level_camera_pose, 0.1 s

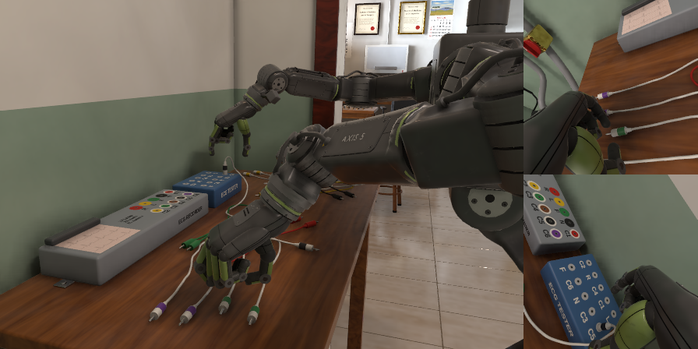R -87 212 1154, -9 99 12, -97 -6 -22, 50, tips 15 2 124, 15 90 125, 6 43 75, -10 40 66, -21 39 60. L -35 300 567, -1 100 8, 99 0 17, 13, tips 18 -27 106, 18 -67 107, 6 -44 74, -10 -41 66, -22 -39 60. Base. Camera 333, 0 23 97, 100 -1 0
R478553539491599512403494478050t500500500i500500500m500500500r500500500l500500500 L491575392499600508599500517013t500500500i500500500m500500500r500500500l500500500 B500500500

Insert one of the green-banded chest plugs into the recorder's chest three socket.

R479548535490599510402492479049t500501500i500501501l500501500 L491576392499600508599500517013t499500501r500500499l501500499
